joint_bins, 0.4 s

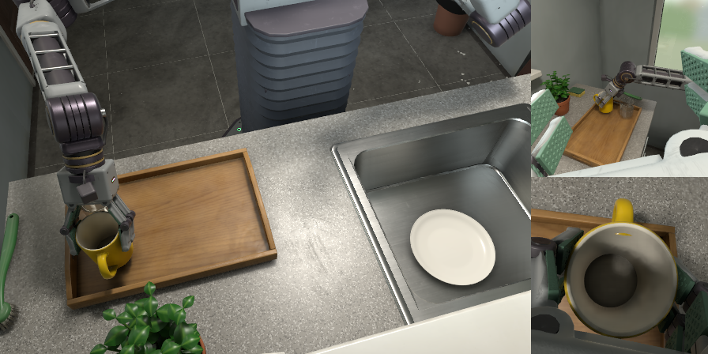R joints 38 80 -34 100 -113 65 29, 635 -551 1002, 55 -10 -83, -18 -98 0, 78. L joints 64 26 -31 140 -116 63 48, 371 -75 1376, 37 -93 -7, -87 -37 31, 112. Torso joints 336. Camera 1037 -338 1708, -54 13 -83, 25 97 -1

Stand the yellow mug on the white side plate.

141 125 135 127 132 147 123 154 128 128 128 128 128 128 128 255 128
